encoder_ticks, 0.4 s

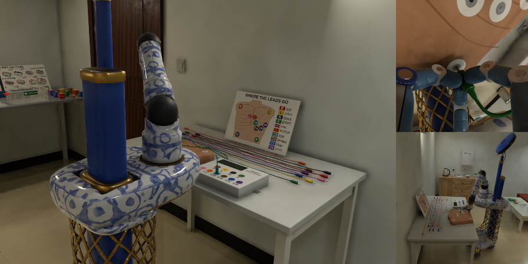R joints -62 45 -8 109 -13 50 157, 306 247 65, 1 -46 -89, -1 -89 46, 7, tips 0 -9 129, 12 5 132, -12 4 132. Torso joints 590. Base. Camera -685 -889 614, 69 67 -28, 70 -72 3
1340,2562,1962,3291,1895,2612,3840,7,0,-9,129,12,5,132,-12,4,132,590,0,0,2048

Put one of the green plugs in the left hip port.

1350,2557,1967,3306,1901,2572,3833,0,0,-7,127,0,0,123,0,0,123,590,0,0,2048
